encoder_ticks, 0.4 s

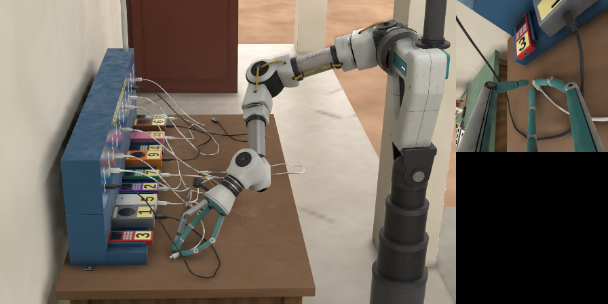R joints 73 18 -118 93 1 -43 -83, 659 154 24, 67 44 -60, -50 -33 -80, 16, tips 0 -14 199, 13 8 199, -13 7 200. Torso joints 381. Base. Camera 664 1859 1052, -7 -91 -40, -100 8 0
2882,2256,708,3105,2055,1558,1109,16,0,-14,199,13,8,199,-13,7,200,381,0,0,2048

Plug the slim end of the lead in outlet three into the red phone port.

2878,2255,708,3101,2050,1558,1111,17,0,-15,200,13,8,199,-13,7,200,381,0,0,2048
